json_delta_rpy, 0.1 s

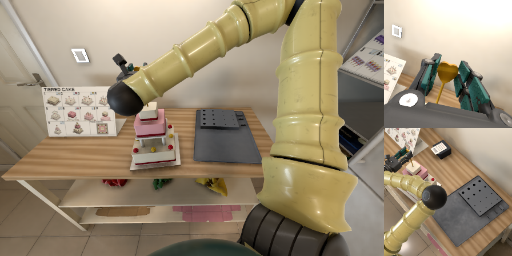R 686 -237 441, 88 -48 -1, -48 -88 2, 39. Base. Head -37 38. Camera 119 -53 615, 62 -48 -62, -61 -80 0

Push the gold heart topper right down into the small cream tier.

{"arm": {"position": {"x": -0.5, "y": -0.1, "z": -3.2}, "grip": 0.00}}
